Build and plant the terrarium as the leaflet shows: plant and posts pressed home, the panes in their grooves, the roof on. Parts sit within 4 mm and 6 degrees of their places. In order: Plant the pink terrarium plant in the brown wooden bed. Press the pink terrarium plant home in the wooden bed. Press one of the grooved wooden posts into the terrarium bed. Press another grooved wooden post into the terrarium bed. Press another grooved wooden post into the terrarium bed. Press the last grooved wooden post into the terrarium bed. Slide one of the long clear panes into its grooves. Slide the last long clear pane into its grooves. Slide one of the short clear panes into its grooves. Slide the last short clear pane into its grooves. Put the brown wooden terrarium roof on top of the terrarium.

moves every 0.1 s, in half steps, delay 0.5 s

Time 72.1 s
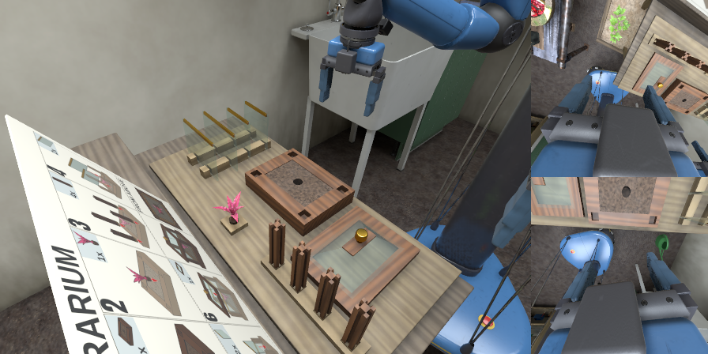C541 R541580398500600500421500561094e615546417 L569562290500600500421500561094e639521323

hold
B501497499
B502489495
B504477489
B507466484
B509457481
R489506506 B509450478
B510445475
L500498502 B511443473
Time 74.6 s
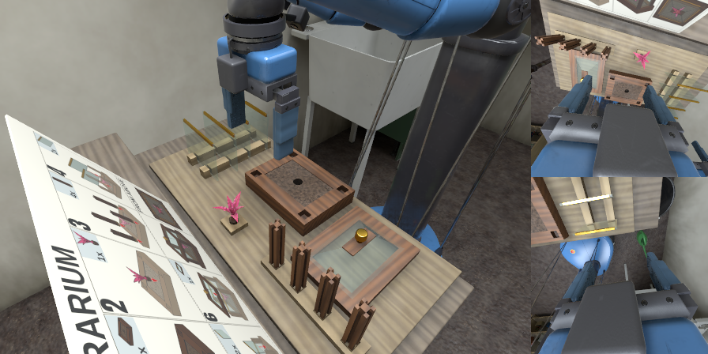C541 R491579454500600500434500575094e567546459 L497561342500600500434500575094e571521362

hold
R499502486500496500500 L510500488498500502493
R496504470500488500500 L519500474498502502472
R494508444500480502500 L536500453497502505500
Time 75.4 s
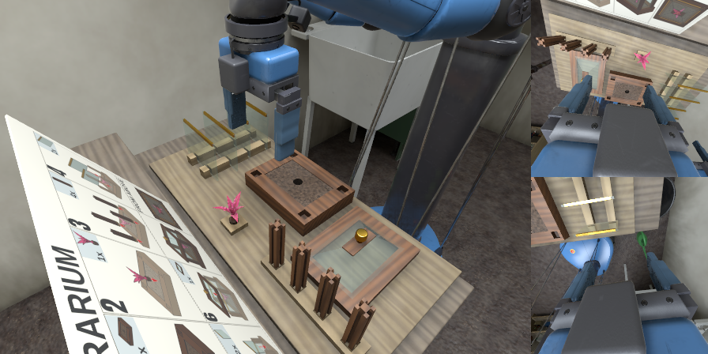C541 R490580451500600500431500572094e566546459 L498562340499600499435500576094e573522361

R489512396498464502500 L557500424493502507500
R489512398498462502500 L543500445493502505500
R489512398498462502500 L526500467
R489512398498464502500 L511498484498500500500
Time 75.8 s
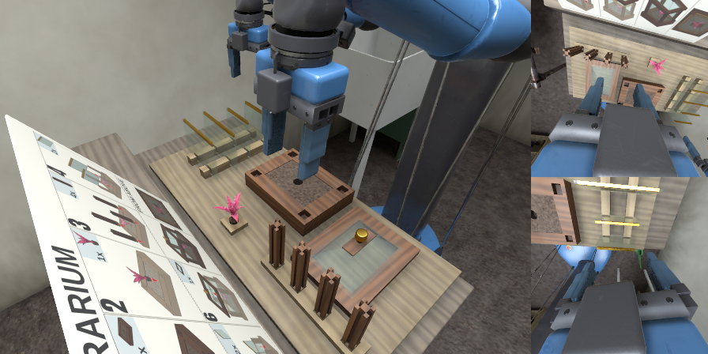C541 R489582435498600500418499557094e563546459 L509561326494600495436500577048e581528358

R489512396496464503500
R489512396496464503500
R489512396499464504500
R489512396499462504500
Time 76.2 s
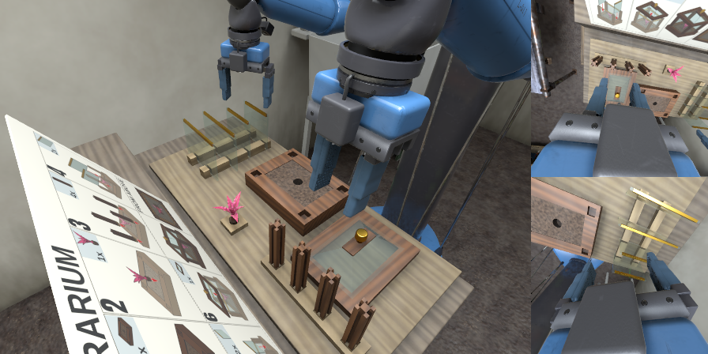C541 R486585409497600499404497529094e553545453 L521561311489599491438500578041e591533353

R489512398498462502500
R490514406498464502500
R490520416498466502500
R492528434498474502500
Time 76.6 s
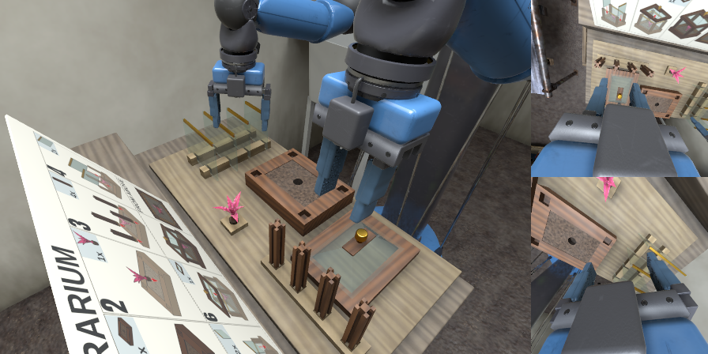C541 R484588389496600498400496505094e546544445 L521561310489599491437500578041e592533353

R495536452498484502500
R496548470498492500500
R497554484
R497548494
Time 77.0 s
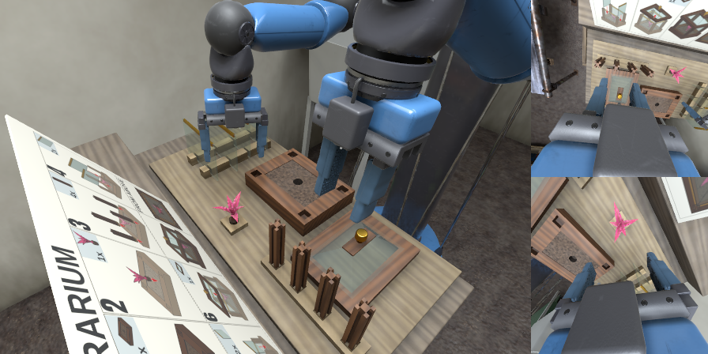C541 R483592368495600496403494477094e538539432 L521561310489599491437500578041e591533353

R500536500
R500518502
hold
hold
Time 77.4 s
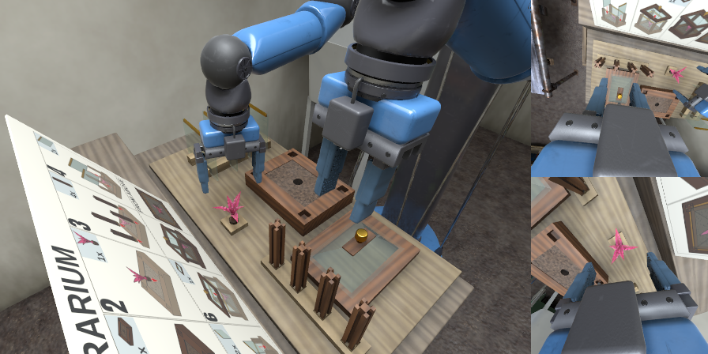C541 R482601359495600496406494467094e534535424 L521561310489599491437500578041e591533353

hold
hold
hold
hold
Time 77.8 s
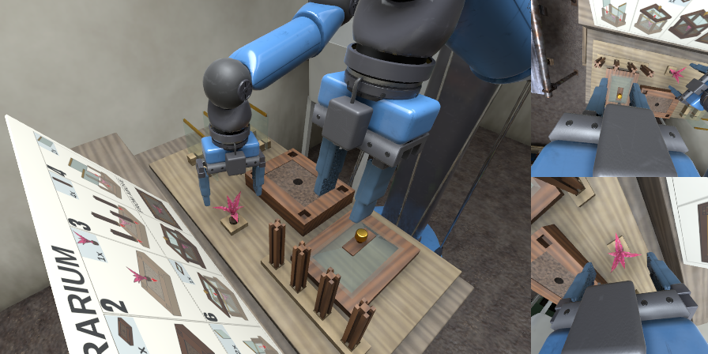C541 R481607358495600495406493467094e533534423 L521561310489599491437500578041e591533353

hold
R498508502
R498522502
R498540500
R498552500
R498548500
R498538500
R498528500
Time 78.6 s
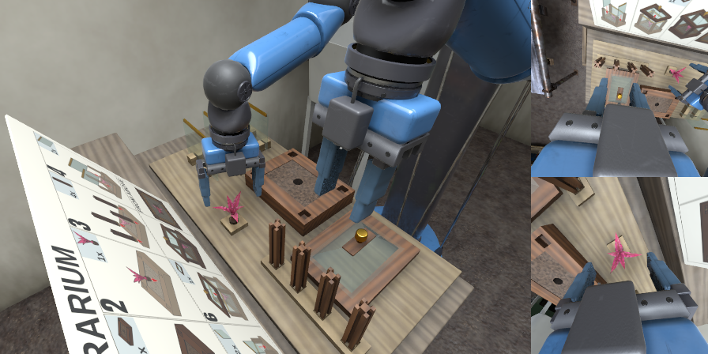C541 R481610359495600495406493467094e533534423 L521561310489599491437500578041e591533353

R500520502
R500510500
hold
hold
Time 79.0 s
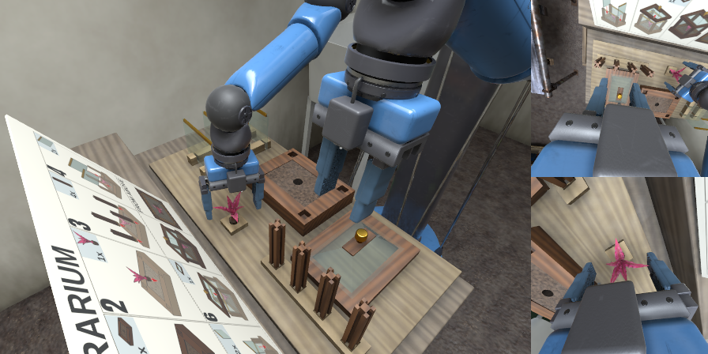C541 R481619359495600495406493467094e531532420 L521561310489599491437500578041e591533353

R502498502500500500460
R502500502500500500460
R500500500500500500460
hold
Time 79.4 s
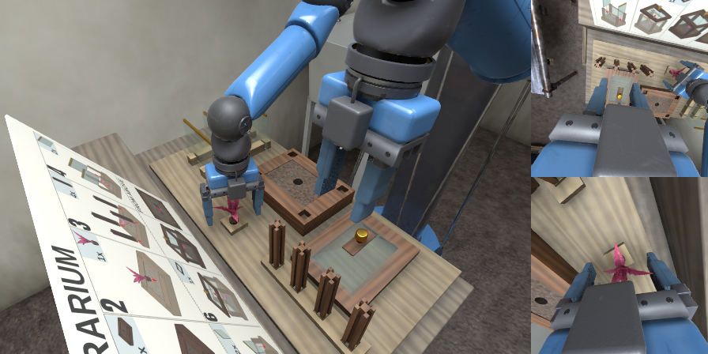C541 R481623359495600495406493467094e529530418 L521561310489599491437500578041e591533353

R500498500500500500460
R502500502500500500460
R500500502500500500460
R500500500500500500460
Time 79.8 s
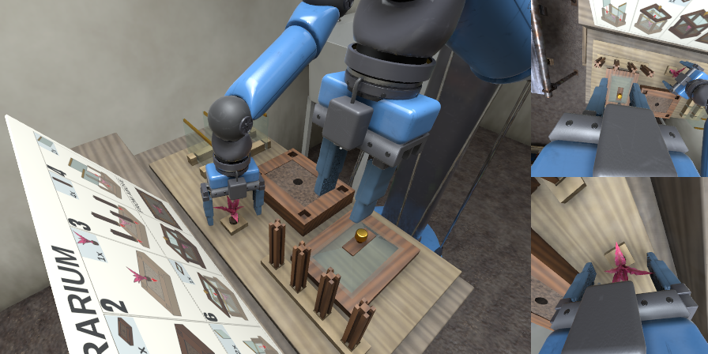C541 R481623359495600495406493467094e529530418 L521561310489599491437500578041e591533353

R500500500500500500490
R500500500500500500490
R500500500500500500490
R500500500500500500490 L500500500
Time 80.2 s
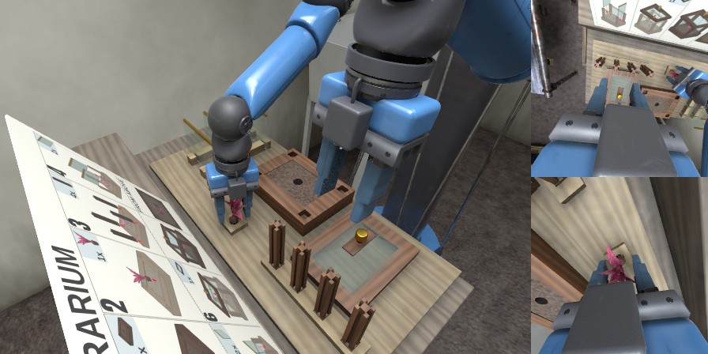C541 R481623359494600495406493467038e529530418 L521561310489599491437500578041e591533353

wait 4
R498488500
R498474500
R500456500
R504442501
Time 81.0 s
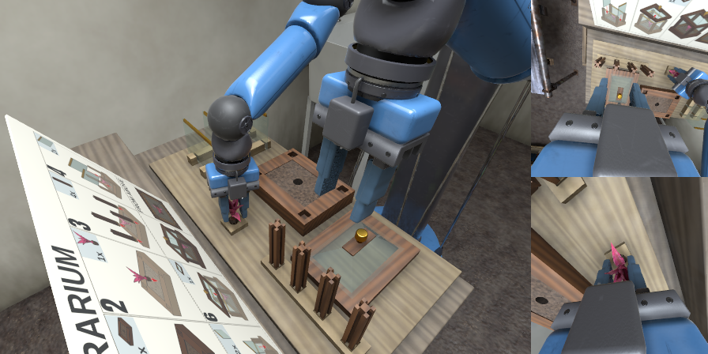C541 R481623359495600495406493467029e529530418 L521561310489599491437500578041e591533353

R516430509
R533430522500500500500
R558454538498500500500
R579482550498502500500
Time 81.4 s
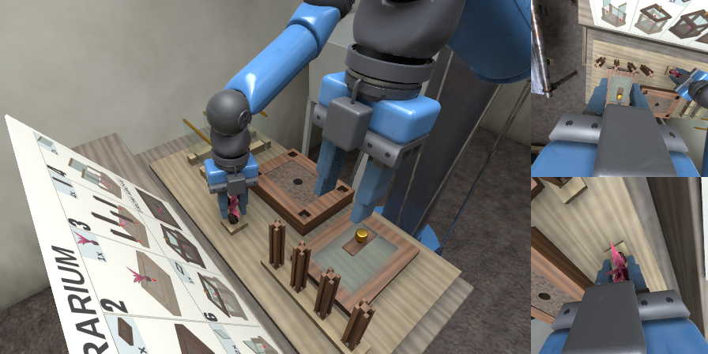C541 R481619359495600495406493467029e530531420 L521562310489599491437500578041e591533353

R586498557
R586500557
R586502555500502500500
R581504552498502500500
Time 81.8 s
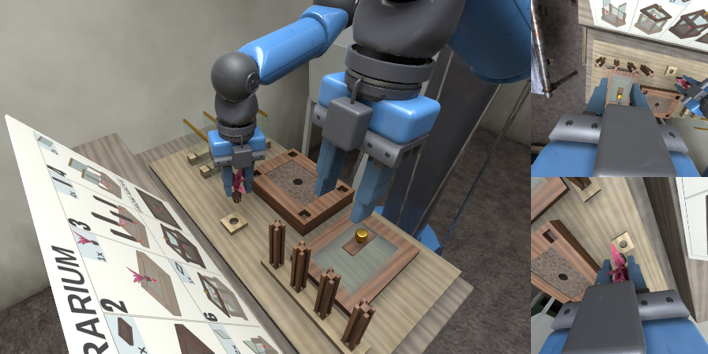C541 R485605362494600494406492467029e536537427 L521562310489599491437500578041e591533353

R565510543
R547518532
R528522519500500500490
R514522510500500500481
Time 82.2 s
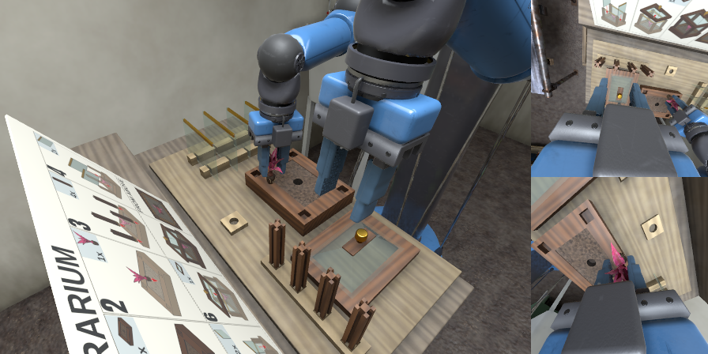C541 R504603374493600493406492468029e550544442 L521561310489599491437500578041e591533353

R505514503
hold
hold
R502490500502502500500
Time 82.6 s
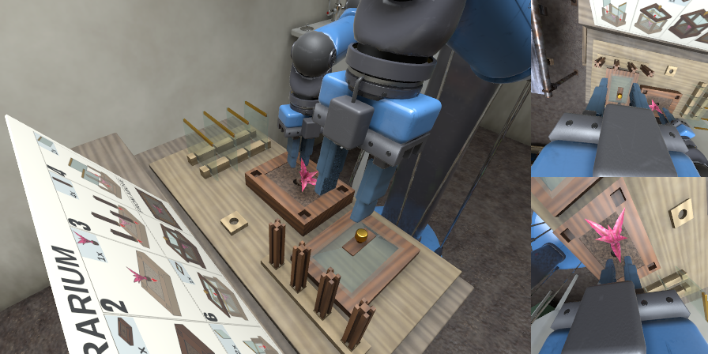C541 R517606382493599492405491469019e560546456 L521561310489599491437500578041e591533353

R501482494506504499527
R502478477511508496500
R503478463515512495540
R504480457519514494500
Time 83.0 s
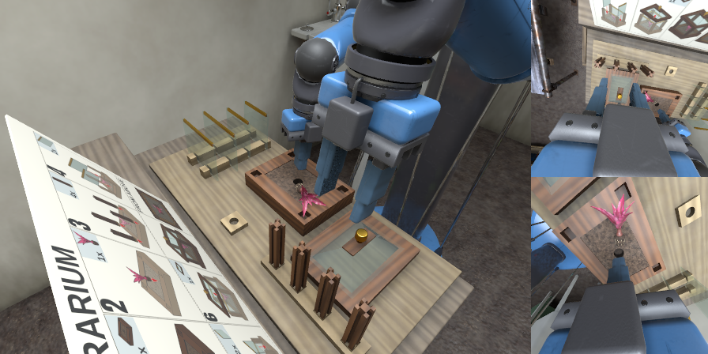C541 R517609383493599492405491469000e561546457 L521561310489599491437500578041e591533353

R504484457519516494500
R504494467511510496500
R503504481
R501504494500500500500
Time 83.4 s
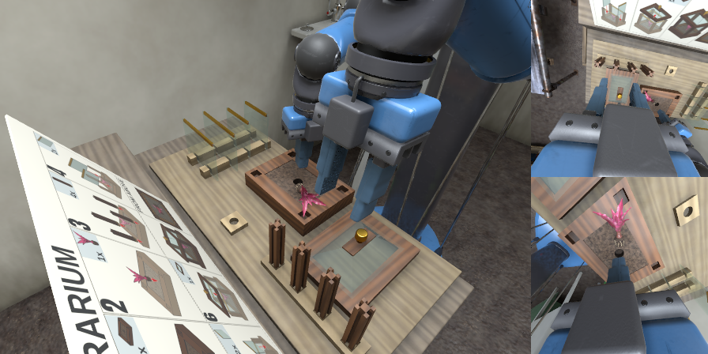C541 R518605380495600499404494473006e558546453 L521561310489599491437500578041e591533353

hold
R500500500500500500500
hold
hold
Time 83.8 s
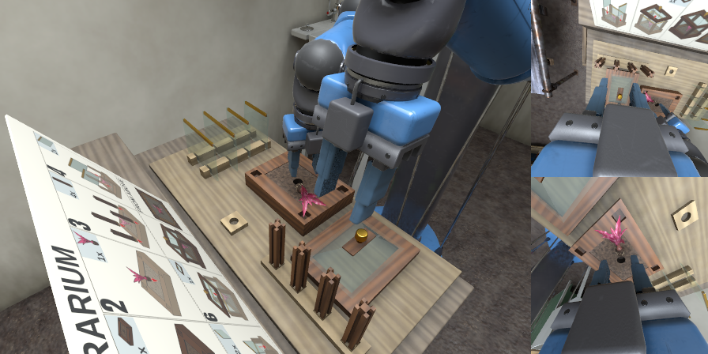C541 R519603372498599510402500481040e553544440 L521562310489599491437500578041e591533353

hold
hold
R500512502
R501526504500502500500
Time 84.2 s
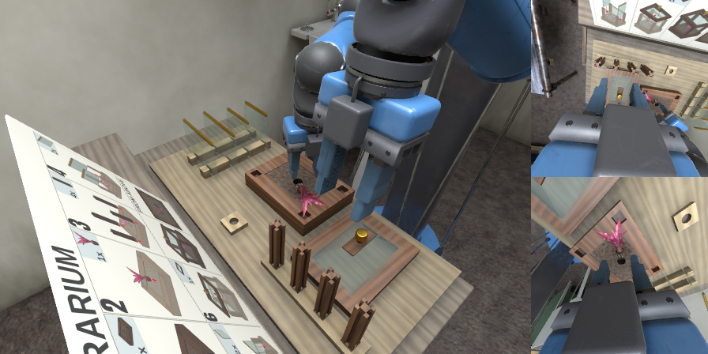C541 R519603371498599510402500481040e552543438 L521561310489599491437500578041e591533353

R501538504498502500500
R499544504
R499540504
R499530504
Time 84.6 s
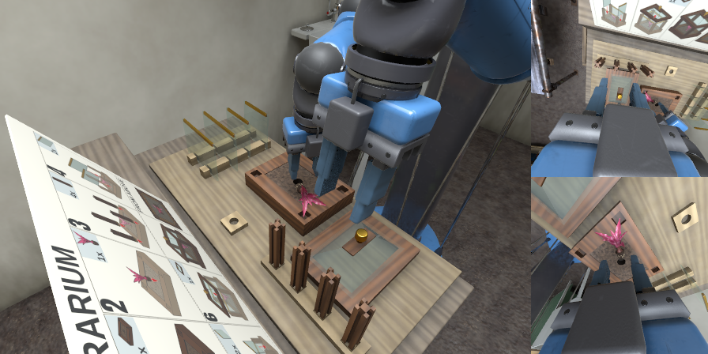C541 R519604371498599510402500481040e552543438 L521561310489599491437500578041e591533353

R500524502
R500520502
R500512502
hold
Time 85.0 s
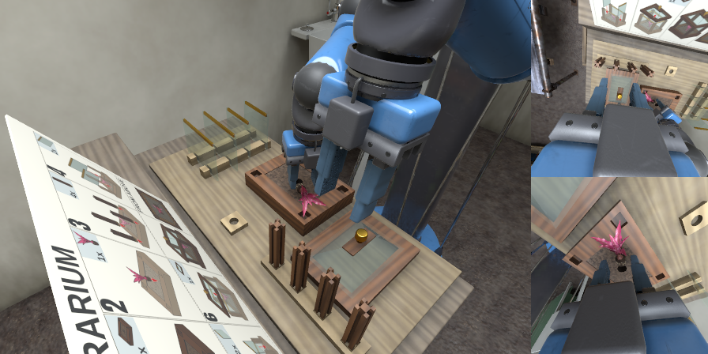C541 R519612372498600510402500482040e552543439 L521561310489599491437500578041e591533353

hold
R500500500500502500460
hold
hold
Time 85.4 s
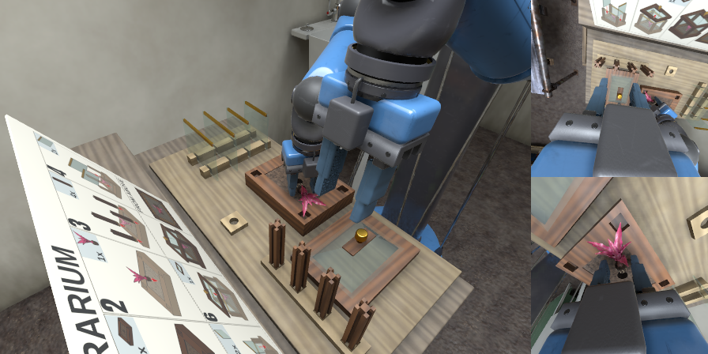C541 R518618373498600509402500482040e552543438 L521561310489599491437500578041e591533353

hold
hold
hold
hold
hold
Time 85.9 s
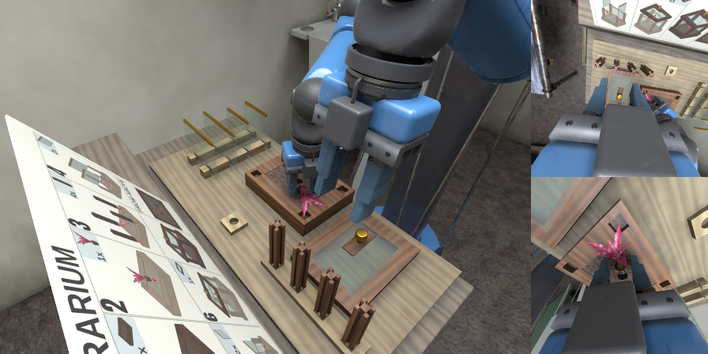C541 R518618372498600509401500483040e552543438 L521561310489599491437500578041e591533353

R500486500
R500474500498500500500
R500472498492502500500
R500476500486504501500
R501482504478508502500
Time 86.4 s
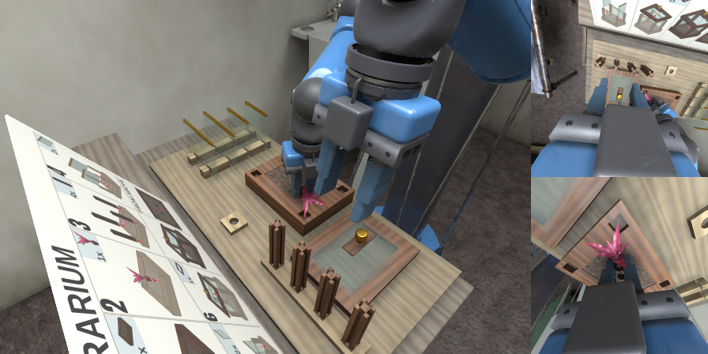C541 R518618372498600509401500483019e552543438 L521561310489599491437500578041e591533353

R501488506470512504500
R499492504466514504500
R499496504464514503500
R498498502464512503500
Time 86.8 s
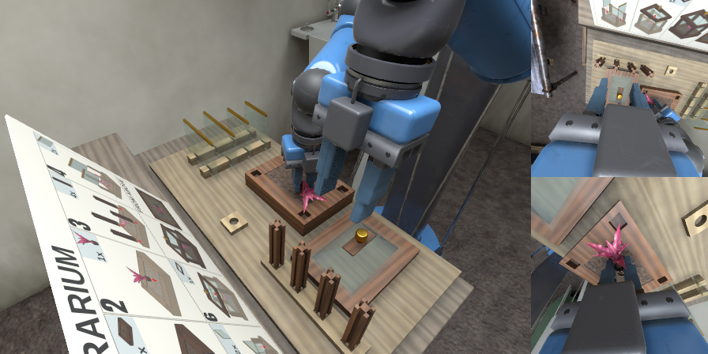C541 R518614372498600506401499484019e553544440 L521561310489599491437500578041e591533353

R499498504466514504500
R499498504466514504500
R499496506464514505500
R498496509464512505500
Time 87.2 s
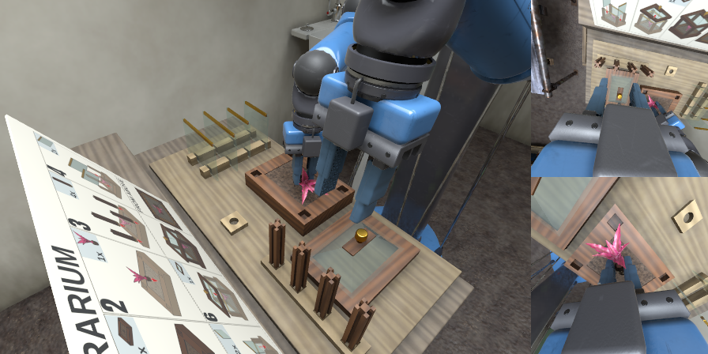C541 R518611373496599486400495492019e558546452 L521561310489599491437500578041e591533353

R498496511464512503500
R498496511464514503500
R498496511466514504500
R498498509466512504500
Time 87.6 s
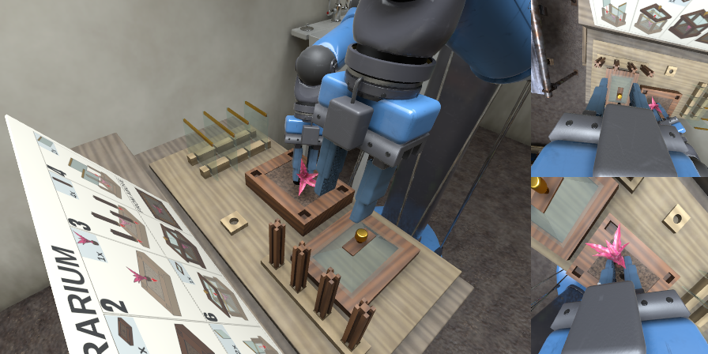C541 R518610374491592462400492504019e565546464 L521561310489599491437500578041e591533353

R500496508464512505500
R498494509466514504500
R498496509468512502500
R499496504472510503500
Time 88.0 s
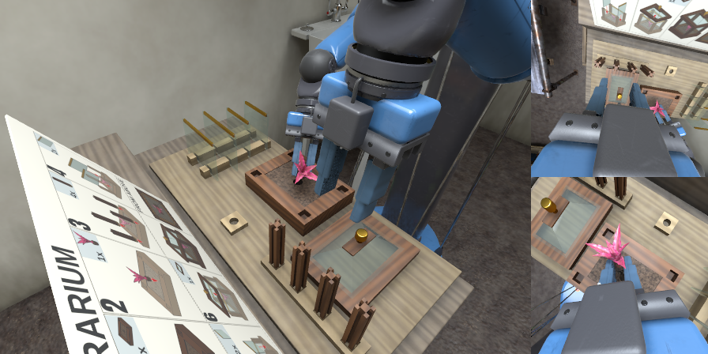C541 R517609376484578440402492517019e572544474 L521561310489599491437500578041e591533353

R499496504476510502500
R499498504480508502500
R498506511488504500500
R499514514494502501500
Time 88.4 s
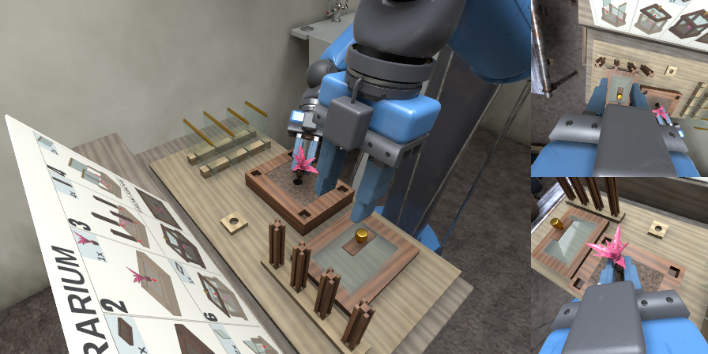C541 R517609378475560424404495528019e578542479 L521561310489599491437500578041e591533353

hold
R500502502
hold
hold
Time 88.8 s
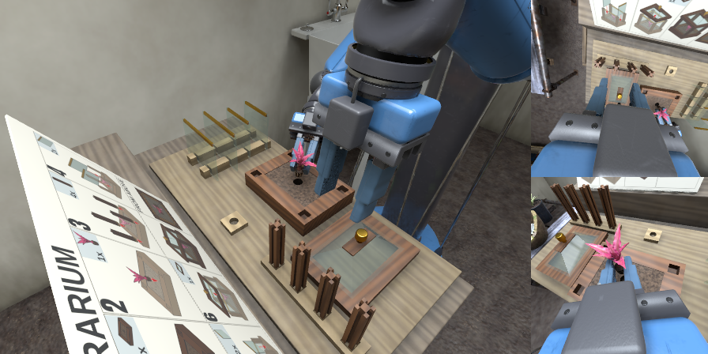C541 R516609379468544416407500536019e580541480 L521561310489599491437500578041e591533353

hold
hold
hold
R502498498
hold
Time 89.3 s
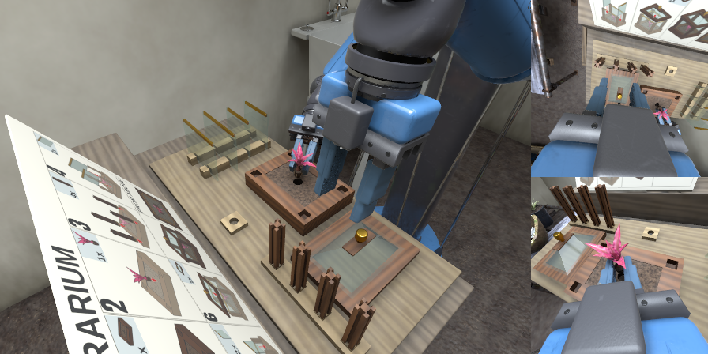C541 R516610381467542416407500536019e581541480 L521561310489599491437500578041e591533353

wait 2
R500502500
R500508500
R502510500
R502510500
R500510502
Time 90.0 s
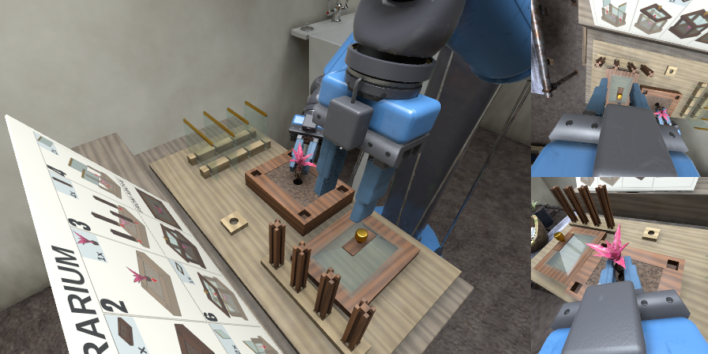C541 R516610381467542415407500536019e580541480 L521561310489599491437500578041e591533353

R500510502
R502510500
R502510500
R500508500
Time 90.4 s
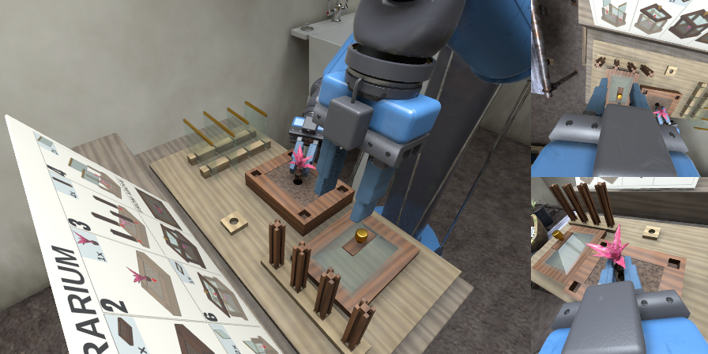C541 R516612381467542415407500536019e580542479 L521561310489599491437500578041e591533353

R500508500
R500508500
hold
hold
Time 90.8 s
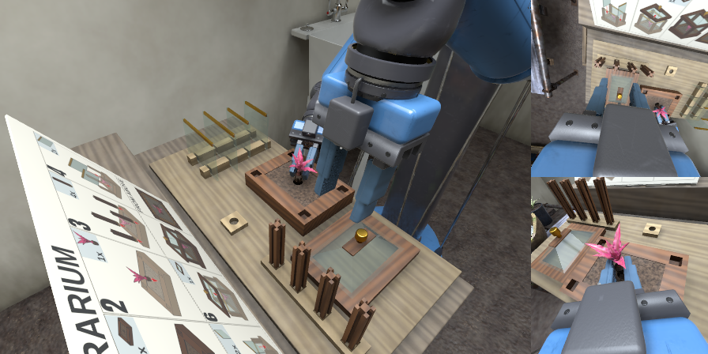C541 R517615381467542415407500536019e579542478 L521561310489599491437500578041e591533353

R500500500
hold
R500500500500500500526
hold
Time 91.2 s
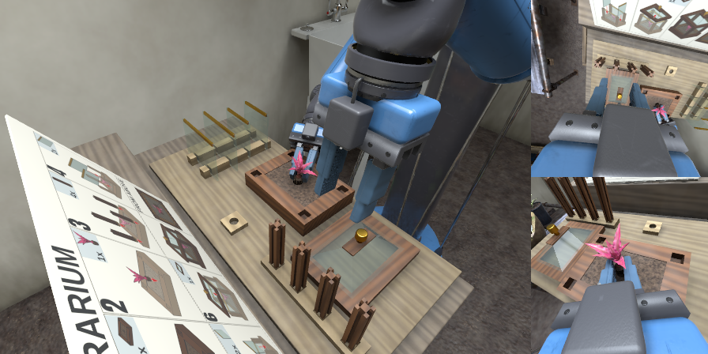C541 R517616381467542415407500536019e578542478 L521561310489599491437500578041e591533353

hold
hold
hold
hold
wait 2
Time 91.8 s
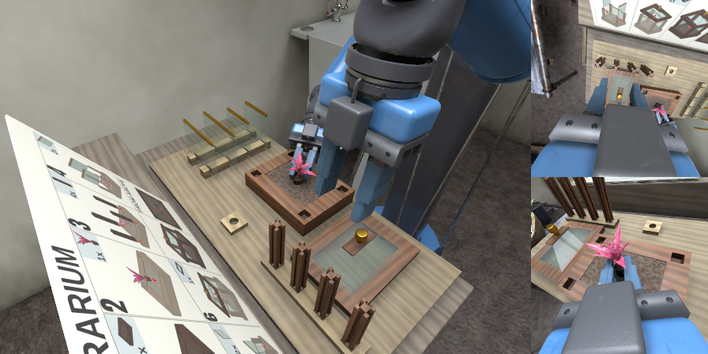C541 R516616381467542416407500536023e578542477 L521561310489599491437500578041e591533353

R504494511
R510488522
R514484532
R515482536
R513480534
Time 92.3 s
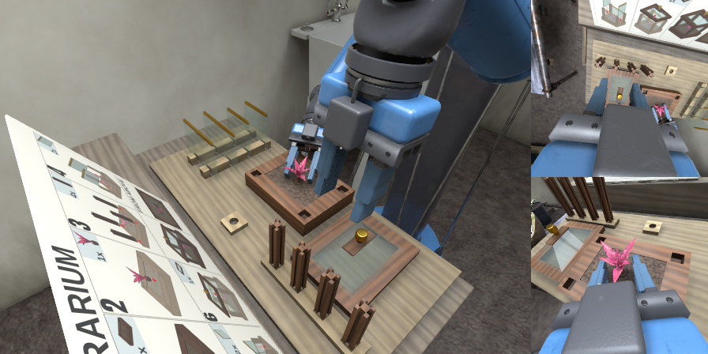C541 R516616381467542416407500536045e578542477 L521561310489599491437500578041e591533353

R511480528504496501500
R509484517511488502500
R505486507519482503500
R502486498525478503500
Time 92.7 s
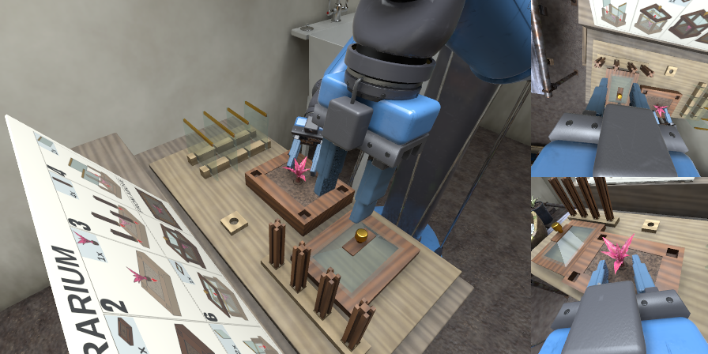C541 R519613387467542416407500536045e584540481 L521561310489599491437500578041e591533353

R501484494527476505500
R501488494527476505500
R501492496529476505500
R501492496529474505500
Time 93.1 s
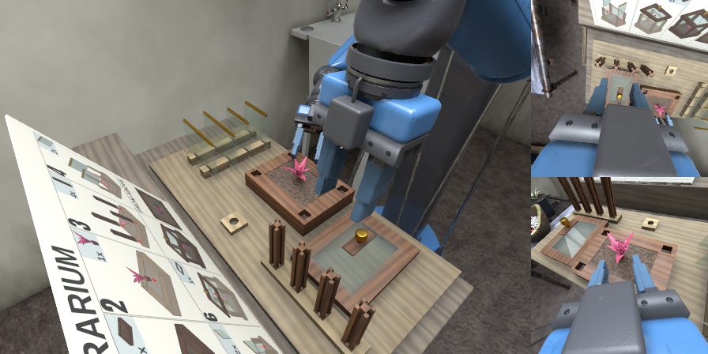C541 R521610391472547416405497530045e590538481 L521561310489599491437500578041e591533353

R499492496527474505500
R497490496527476505500
R499490494529476503500
R499488494529474503500
